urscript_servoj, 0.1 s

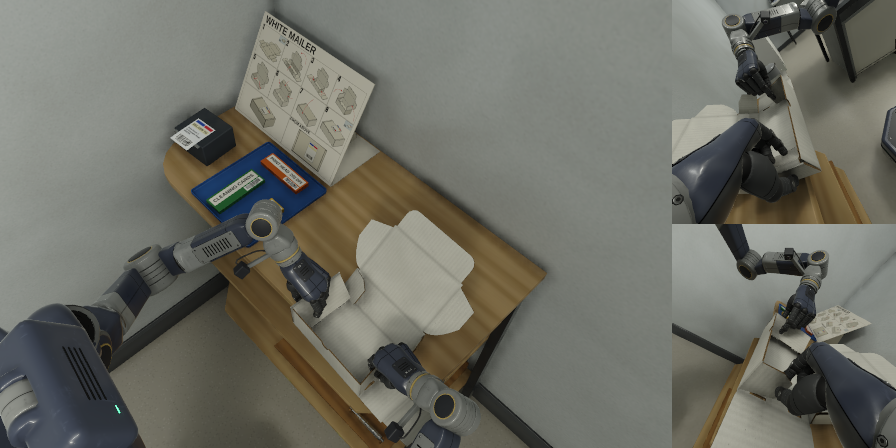R joints 37 50 -43 79 90 -90 -58, 512 -116 886, 2 36 -93, 13 92 36, 0, tips 14 42 123, 17 53 125, 6 45 63, -11 42 56, -22 42 51. L joints 33 64 -55 83 85 -89 -43, 505 89 898, 0 -4 -100, -12 99 -4, 18, tips 15 -24 125, 15 -70 126, 6 -44 73, -10 -40 65, -22 -39 58. Torso joints 478. Base. Camera 138 -393 2019, 41 43 -80, 73 -68 0
servoj([0.6522, 0.8809, -0.7490, 1.3707, 1.5752, -1.5777, -1.0171]) # right
rq_move(255) # right
set_thumb([0.014, 0.042, 0.123]) # right
set_index([0.017, 0.053, 0.125]) # right
set_middle([0.006, 0.045, 0.063]) # right
set_ring([-0.011, 0.042, 0.056]) # right
set_little([-0.022, 0.042, 0.051]) # right
servoj([0.5789, 1.1160, -0.9665, 1.4517, 1.4780, -1.5588, -0.7478]) # left
rq_move(207) # left
set_thumb([0.015, -0.024, 0.125]) # left
set_index([0.015, -0.070, 0.126]) # left
set_middle([0.006, -0.044, 0.073]) # left
set_ring([-0.010, -0.040, 0.065]) # left
set_little([-0.022, -0.039, 0.058]) # left
set_torso([0.478])
set_base([0.000, 0.000, 0.0000])

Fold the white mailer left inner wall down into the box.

servoj([0.6533, 0.8734, -0.7525, 1.3714, 1.5705, -1.5767, -1.0210]) # right
set_thumb([0.020, 0.071, 0.108]) # right
set_index([0.022, 0.025, 0.108]) # right
set_middle([0.006, 0.045, 0.062]) # right
servoj([0.5840, 1.1285, -0.9252, 1.4529, 1.5145, -1.5715, -0.7471]) # left
rq_move(213) # left
set_thumb([0.015, -0.025, 0.125]) # left
set_index([0.015, -0.069, 0.126]) # left
set_middle([0.006, -0.043, 0.073]) # left
set_ring([-0.010, -0.041, 0.065]) # left
set_little([-0.021, -0.040, 0.058]) # left
set_base([0.000, 0.000, 0.0003])
